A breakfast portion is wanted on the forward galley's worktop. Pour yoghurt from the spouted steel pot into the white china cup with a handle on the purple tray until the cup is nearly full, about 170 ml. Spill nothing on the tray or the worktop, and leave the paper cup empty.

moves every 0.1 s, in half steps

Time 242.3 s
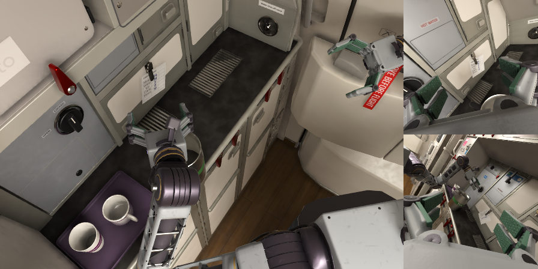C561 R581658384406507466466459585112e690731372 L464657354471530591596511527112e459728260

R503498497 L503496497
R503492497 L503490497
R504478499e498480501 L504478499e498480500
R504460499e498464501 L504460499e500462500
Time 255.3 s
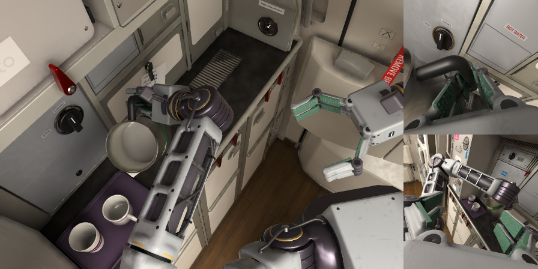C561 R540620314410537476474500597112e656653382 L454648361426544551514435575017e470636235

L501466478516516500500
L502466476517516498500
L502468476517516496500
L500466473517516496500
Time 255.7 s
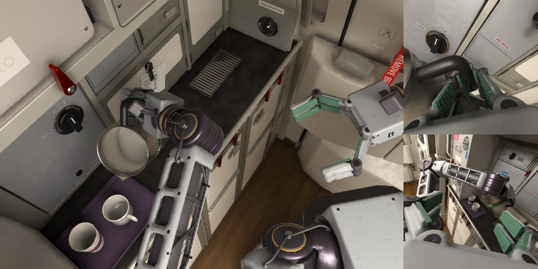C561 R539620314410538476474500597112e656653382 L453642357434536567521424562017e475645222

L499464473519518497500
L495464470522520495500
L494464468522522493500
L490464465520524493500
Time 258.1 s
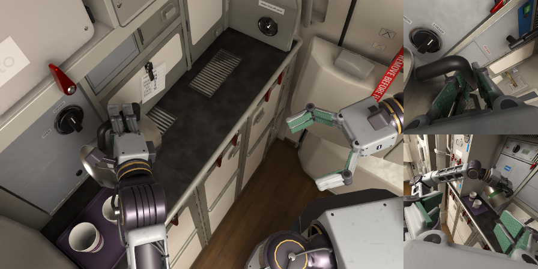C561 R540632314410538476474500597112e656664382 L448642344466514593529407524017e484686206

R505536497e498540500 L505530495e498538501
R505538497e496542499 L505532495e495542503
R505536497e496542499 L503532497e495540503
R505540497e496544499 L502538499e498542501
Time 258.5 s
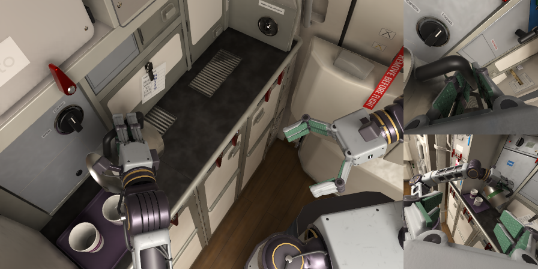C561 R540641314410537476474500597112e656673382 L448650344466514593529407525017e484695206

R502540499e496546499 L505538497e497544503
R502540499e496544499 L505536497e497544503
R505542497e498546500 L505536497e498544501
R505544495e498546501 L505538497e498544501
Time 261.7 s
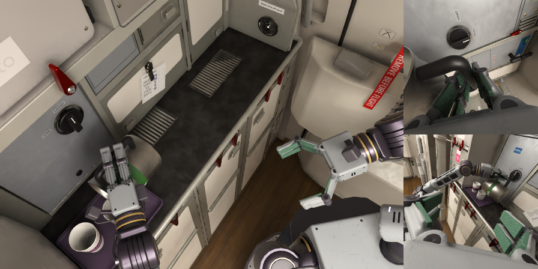C561 R540661314410538476474500597112e656694382 L439661330466490594511401493017e485736208

L501490494504500499500
L504490493504500499500
L504492493504500499500
L501492494504500499500
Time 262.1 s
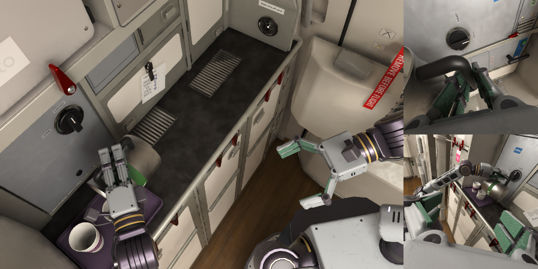C561 R540661314410538476474500597112e656694382 L439661329466489594510401492017e485737208

L501492494505500497500
hold
hold
L504494499502500500500
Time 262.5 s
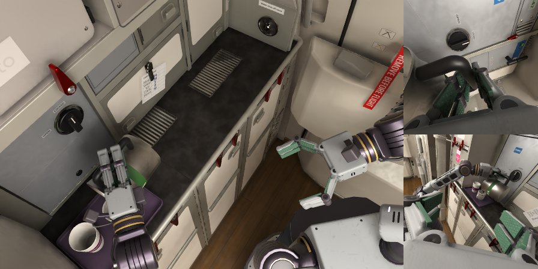C561 R540661314410538476474500597112e656694382 L439661329466488593509401490017e486737208

hold
hold
hold
hold
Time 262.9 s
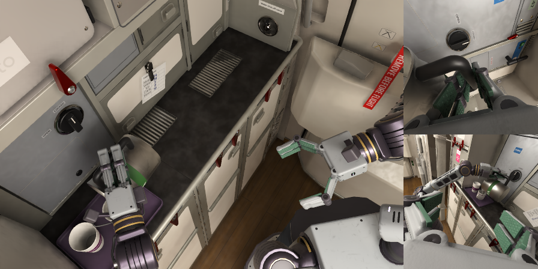C561 R540661314410538476474500597112e656694382 L439661329466488593509401490017e486737208

L501492494504500499500
L500490492
L500490490505500497500
L500490490507500498500
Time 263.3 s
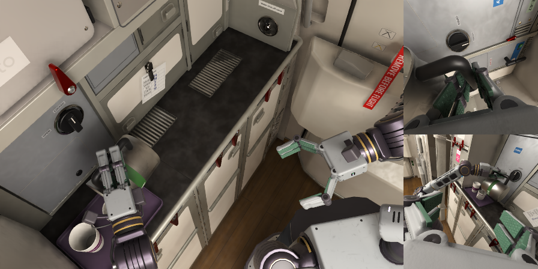C561 R540661314410538476474500597112e656694382 L438660328466487593508401488017e486738208

L500490492507500498500
L502490492
L503492495502500499500
hold
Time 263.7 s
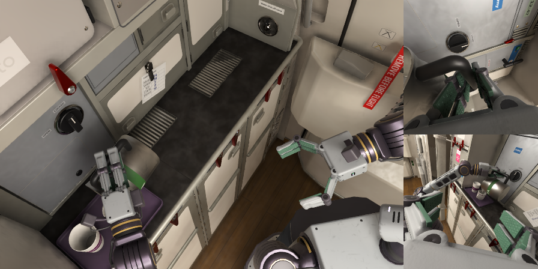C561 R540661314410538476474500597112e656694382 L438660327466485593506401486017e486739208

hold
hold
hold
hold
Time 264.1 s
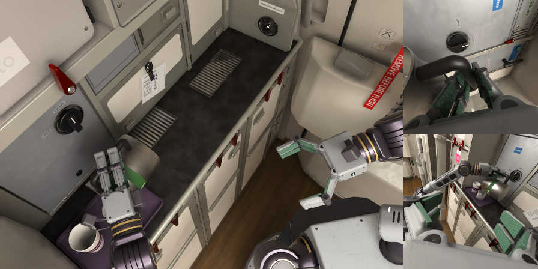C561 R540661314410538476474500597112e656694382 L438660327466485593506401486017e486739208

L503492497
L503492497504500499500
hold
L503494497
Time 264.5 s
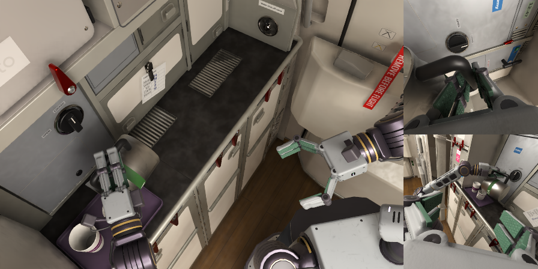C561 R540661314410538476474500597112e656694382 L437660327466484593506401485017e487739208

hold
L503492495
hold
hold
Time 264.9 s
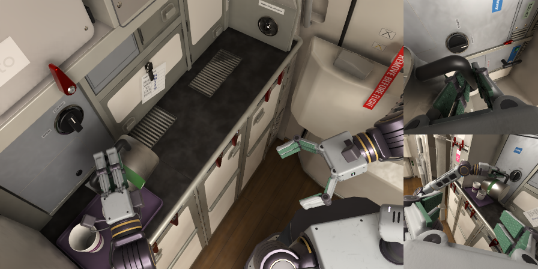C561 R540661314410538476474500597112e656694382 L437659326466484593506401485017e487739208

hold
hold
hold
hold
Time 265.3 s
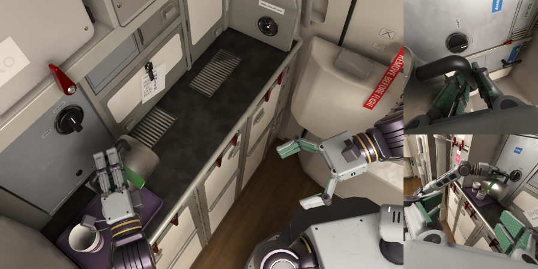C561 R540661314410538476474500597112e656694382 L437659326466484593506401485017e487739208

L503494497502500499500
L501492494504500499500
L501492494504500499500
L501492494504500499500
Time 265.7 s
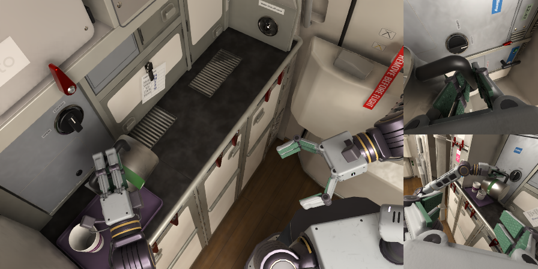C561 R540661314410538476474500597112e656694382 L437659326466483592505401484017e487740208

L501492494505500497500
L501492494
hold
hold
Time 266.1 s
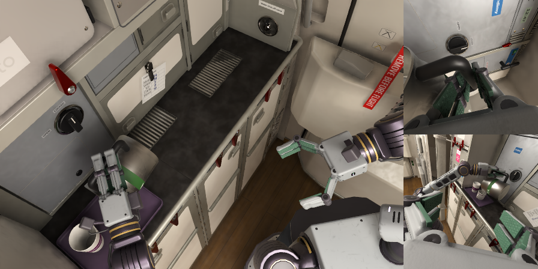C561 R540661314410538476474500597112e656694382 L436659325466482592504402482017e487740208

hold
hold
L505494497
hold
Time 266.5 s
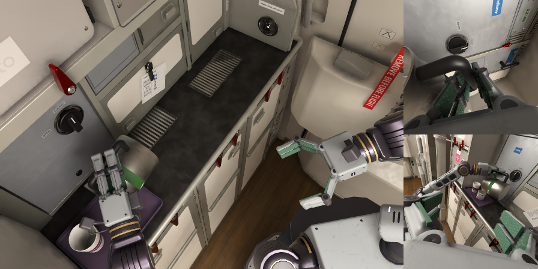C561 R540661314410538476474500597112e656694382 L437659325466482592504402482017e487740208

hold
L503492495504500499500e494512509
L501492494e490520514
L500492494504500499500e490520516
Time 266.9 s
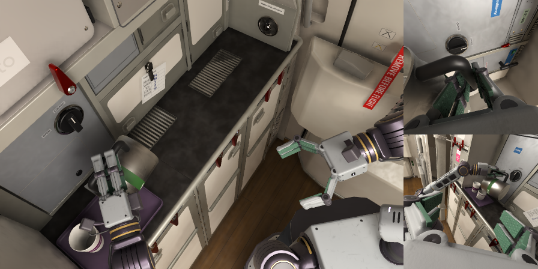C561 R540661314410538476474500597112e656694382 L436659325466481592504402481017e486743209

L500492494505500497500e493516513
L502492492505500497500
hold
hold
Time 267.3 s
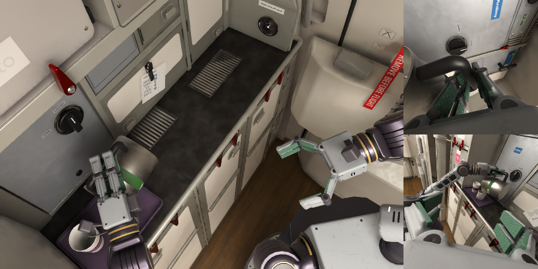C561 R540661314410538476474500597112e656694382 L436659324465480592503402480017e486745211

hold
hold
hold
hold
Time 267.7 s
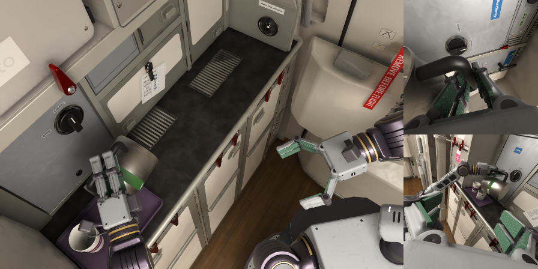C561 R540661314410538476474500597112e656694382 L436659324465480592503402480017e486745211

hold
hold
hold
hold
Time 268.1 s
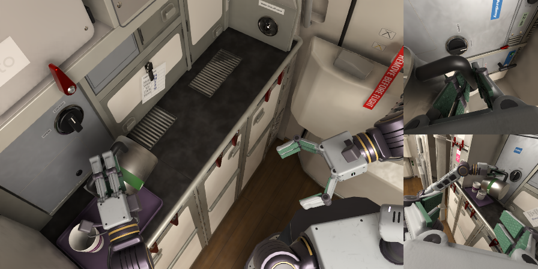C561 R540661314410538476474500597112e656694382 L436659324465480592503402480017e486745211

hold
hold
hold
hold
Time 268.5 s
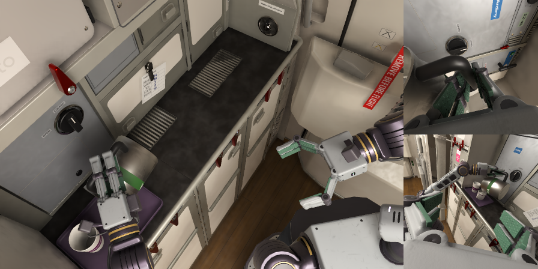C561 R540661314410538476474500597112e656694382 L436659324465480592503402480017e486745211

hold
hold
hold
hold
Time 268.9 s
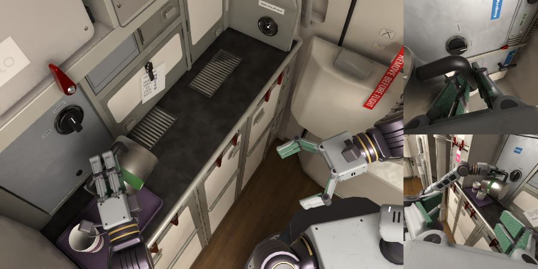C561 R540661314410538476474500597112e656694382 L436659324465480592503402480017e486745211

hold
hold
hold
hold
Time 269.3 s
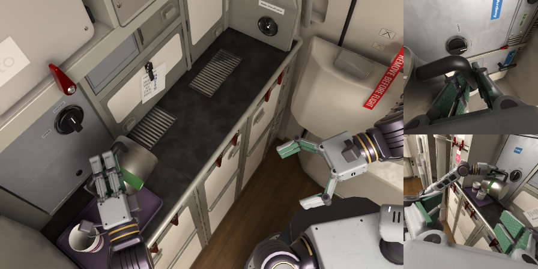C561 R540661314410538476474500597112e656694382 L436659324465480592503402480017e486745211

hold
hold
hold
hold
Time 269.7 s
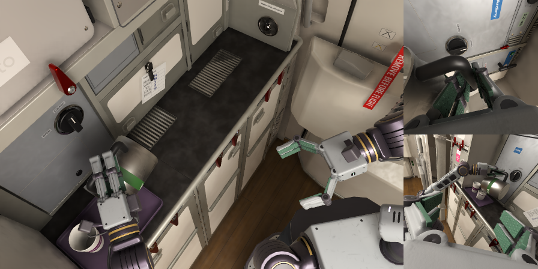C561 R540661314410538476474500597112e656694382 L436659324465480592503402480017e486745211

hold
L503492497
L503492497504500499500
L503494497
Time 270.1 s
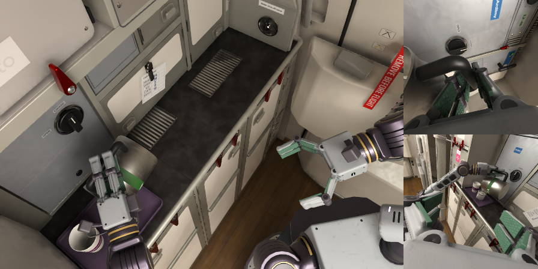C561 R540661314410538476474500597112e656694382 L436659324465480592502402479017e486745211

hold
L503494495
hold
L503492497
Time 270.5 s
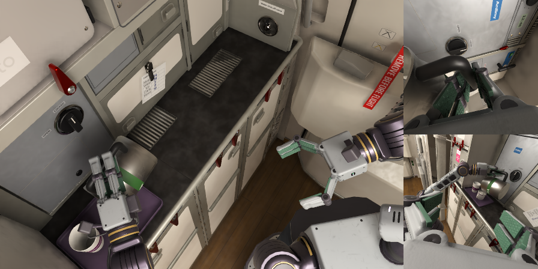C561 R540661314410538476474500597112e656694382 L436659323465479591502402479017e486745211

hold
hold
hold
hold
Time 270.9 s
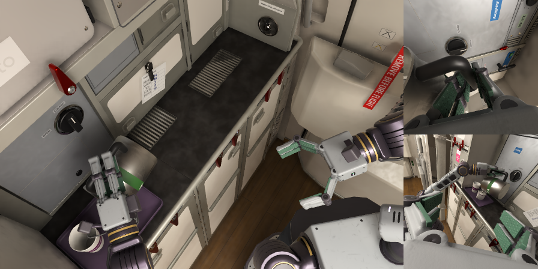C561 R540661314410538476474500597112e656694382 L436659324465479591502402479017e486745211

hold
hold
hold
L503494497502500499500
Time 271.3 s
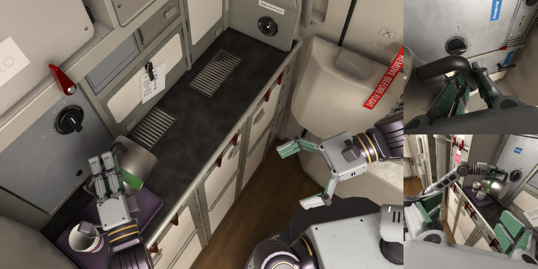C561 R540661314410538476474500597112e656694382 L436659323465479591502402479017e486745211

hold
hold
hold
L503492495
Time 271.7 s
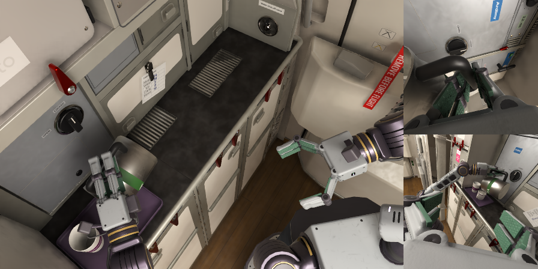C561 R540661314410538476474500597112e656694382 L435659323465479591502402478017e486745211

L503492495504500499500
L505494497502500500500
L508498508495500503500
L514500518490500508500
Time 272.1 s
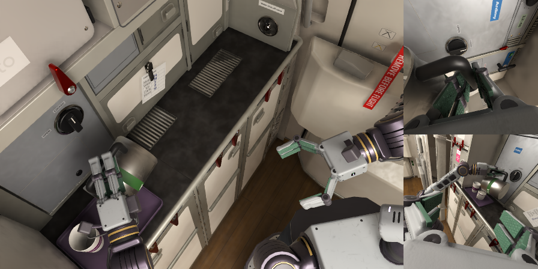C561 R540661314410538476474500597112e656694382 L436659324465480592503402480017e486745211

L524506529483500512500
L530512538476500515500
L529516540473500516500
L527518540473500516500
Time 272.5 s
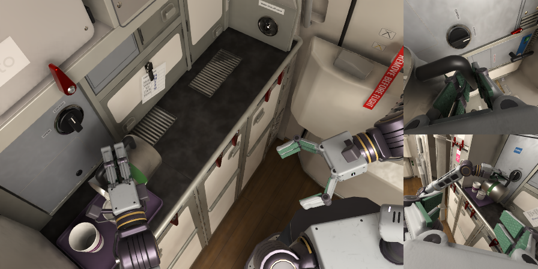C561 R540661314410537476474500597112e656694382 L440662332466493594513401498017e482738211

L528522538473502516500
L528524536473502516500
L527524533473500518500
L525520531471500517500e473464518
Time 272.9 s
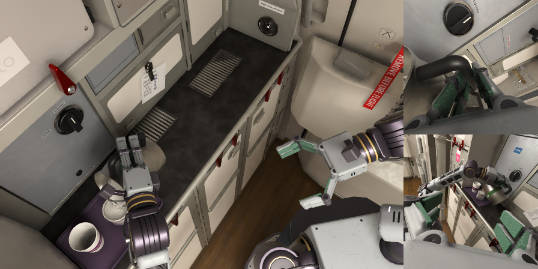C561 R540661314410538476474500597112e656694382 L446669341466509594526405519017e478730212

L524514529471500517500e469462523
L520508528473500516500e468460529
L517504523478502515500e473468526
L513498514483502512500e477476525
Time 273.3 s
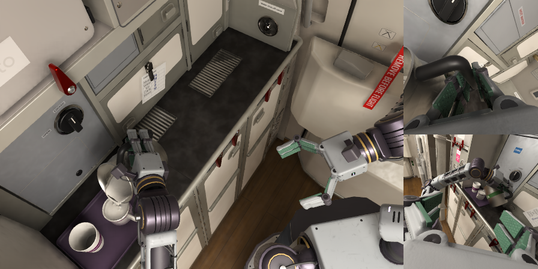C561 R540661314410537476474500597112e656693382 L449672347465524590536415537017e472722217

L509494504490500508500
hold
hold
L505494497498500501500
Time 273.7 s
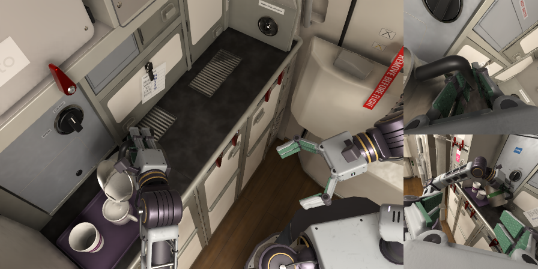C561 R540661314410538476474500597112e656693382 L450672348464527589539417541017e470721219

hold
hold
hold
hold
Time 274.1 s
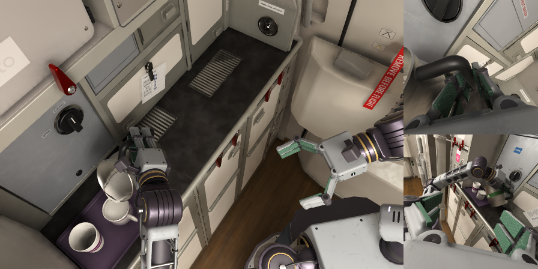C561 R540661314410538476474500597112e656694382 L450672348464528589539418541017e470720219

L503494495
hold
hold
hold
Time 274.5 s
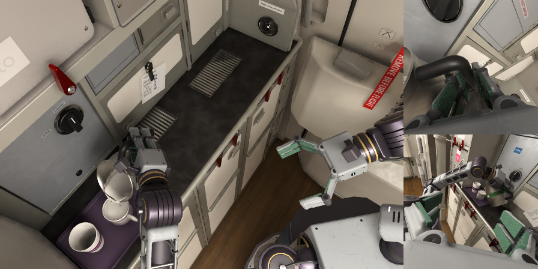C561 R540661314410538476474500597112e656693382 L450672348464528589539418541017e470720219

hold
hold
hold
hold
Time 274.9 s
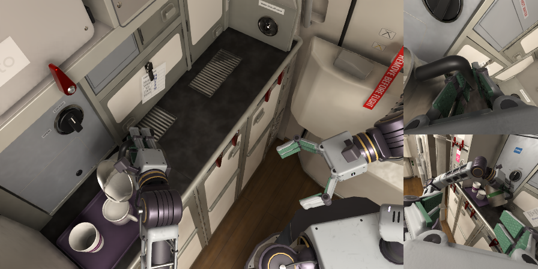C561 R540661314410538476474500597112e656694382 L450672348464528589539418541017e470720219

hold
hold
hold
R505496497 L505492497
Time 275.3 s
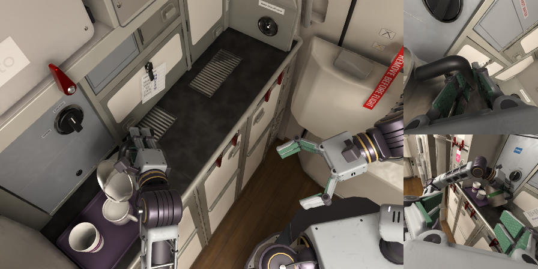C561 R540661314410538476474500597112e656694382 L450672348464528589539418541017e470720219

R505486497e498490500 L505484497e498486501
R503470497e498474500 L503468497e500472502
R503456497e496460499 L503452497e497460503
R505448497e496454499 L505444497e494454507
